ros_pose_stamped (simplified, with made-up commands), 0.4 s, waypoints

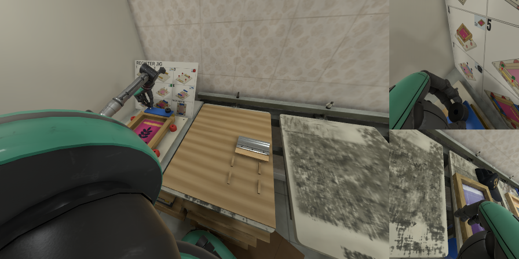R 434 -341 952, 4 -2 -100, 100 -2 4, 96, tips 15 -12 123, 21 106 124, 4 106 125, -13 107 122, -28 104 102. L 356 753 891, 0 -1 -100, 25 -97 1, 22, tips 14 -28 124, 24 -65 125, 5 -64 125, -10 -43 56, -22 -42 51. Base. Head 45 38. Camera 106 90 1288, 47 54 -69, 70 -71 -8
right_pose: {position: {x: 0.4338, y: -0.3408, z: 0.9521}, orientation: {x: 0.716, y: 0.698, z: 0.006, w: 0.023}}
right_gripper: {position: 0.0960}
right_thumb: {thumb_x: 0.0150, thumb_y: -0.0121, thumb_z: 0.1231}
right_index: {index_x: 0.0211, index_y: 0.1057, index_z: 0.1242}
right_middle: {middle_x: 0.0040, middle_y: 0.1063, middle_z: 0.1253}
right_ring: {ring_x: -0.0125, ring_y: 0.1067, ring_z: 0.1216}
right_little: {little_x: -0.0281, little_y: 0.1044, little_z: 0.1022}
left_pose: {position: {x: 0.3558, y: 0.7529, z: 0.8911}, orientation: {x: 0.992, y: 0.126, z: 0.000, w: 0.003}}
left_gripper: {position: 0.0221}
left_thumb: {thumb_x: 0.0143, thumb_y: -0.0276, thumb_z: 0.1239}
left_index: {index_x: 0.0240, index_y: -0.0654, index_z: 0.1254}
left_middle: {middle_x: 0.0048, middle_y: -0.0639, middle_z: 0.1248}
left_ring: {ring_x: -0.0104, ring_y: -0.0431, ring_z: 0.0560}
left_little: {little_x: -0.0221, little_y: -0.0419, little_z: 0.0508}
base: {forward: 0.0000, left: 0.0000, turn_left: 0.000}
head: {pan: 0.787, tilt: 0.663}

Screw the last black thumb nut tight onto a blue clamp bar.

right_pose: {position: {x: 0.4338, y: -0.3409, z: 0.9523}, orientation: {x: 0.716, y: 0.698, z: 0.006, w: 0.023}}
right_thumb: {thumb_x: 0.0149, thumb_y: -0.0120, thumb_z: 0.1231}
left_pose: {position: {x: 0.3558, y: 0.7526, z: 0.8892}, orientation: {x: 0.992, y: 0.125, z: 0.000, w: 0.002}}
left_gripper: {position: 0.0071}
left_thumb: {thumb_x: 0.0176, thumb_y: -0.0626, thumb_z: 0.1089}
left_index: {index_x: 0.0208, index_y: -0.0448, index_z: 0.1175}
left_middle: {middle_x: 0.0050, middle_y: -0.0468, middle_z: 0.1168}
left_ring: {ring_x: -0.0107, ring_y: -0.0425, ring_z: 0.0558}
left_little: {little_x: -0.0217, little_y: -0.0419, little_z: 0.0506}
base: {forward: 0.0000, left: -0.0001, turn_left: 0.000}
head: {pan: 0.785, tilt: 0.663}
